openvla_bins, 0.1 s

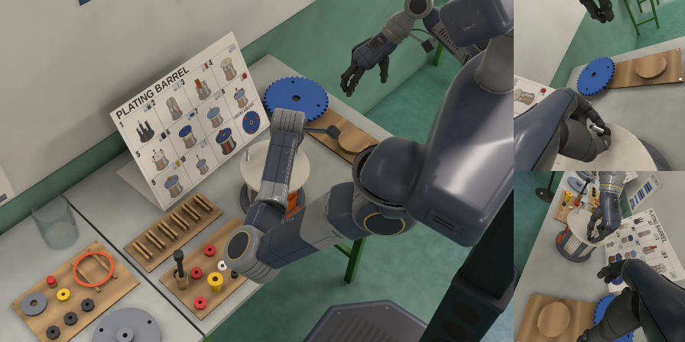R 279 -222 1585, -3 62 79, -91 31 -27, 92, tips 15 -6 125, 24 100 125, 6 100 125, -10 40 66, -22 39 60. L 94 -61 1556, -1 60 80, -14 79 -60, 5, tips 15 -34 124, 15 -62 125, 7 -45 62, -11 -42 56, -22 -41 51. Base. Camera 1331, 2 -62 -78

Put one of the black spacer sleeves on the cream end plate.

128 128 128 128 128 128 242 128 128 128 128 128 128 128 128 128 128 128 128 128 128 128 128 128 128 128 128 128 15 128 130 128 128 126 128 128 128 128 128 128 128 128 128 128 128 128 128
